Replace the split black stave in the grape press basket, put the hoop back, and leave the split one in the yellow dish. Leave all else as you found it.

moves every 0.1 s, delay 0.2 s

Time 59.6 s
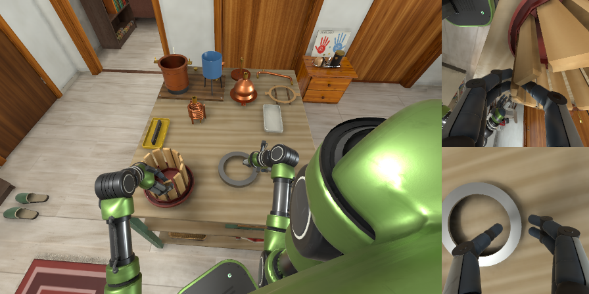C553 R540691364507594534598500480043t500470646i512529647m488530646e539657258 L450669331547586517458505591007t500513645i512489647m488488646e444655228 E468553

Lt500508500i500491500m500492500
hold
hold
Lt500503501
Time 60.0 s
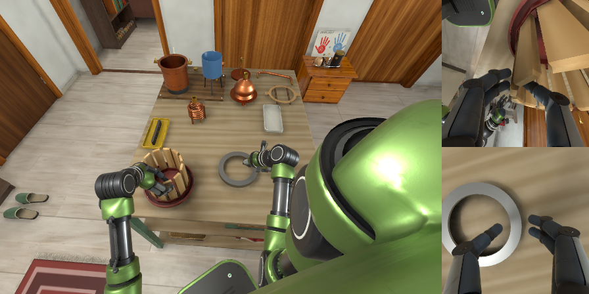C553 R540691364507594533598500480043t500470646i512529647m488530646e539657258 L450669330547586517458505591017t500517645i512484647m488483647e444655227 E468553

R500499499 Lm500499500
L499497499m500499500
L499494498
L497486498
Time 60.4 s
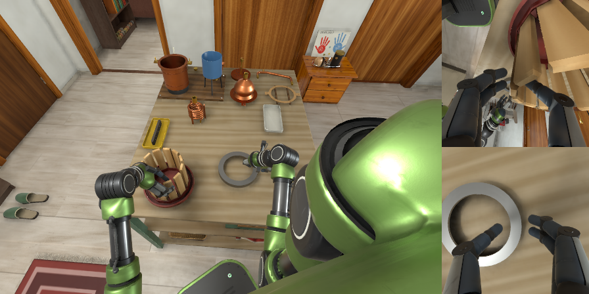C553 R540691364507594534598500480043t500470646i512529647m488530646e539657258 L450669330547586517458505591027t500523646i512478647m488479647e444655227 E468553

L495477497
L493471497
L494469497500499499500
L499473501498496496500t500507500i500492500m500492500
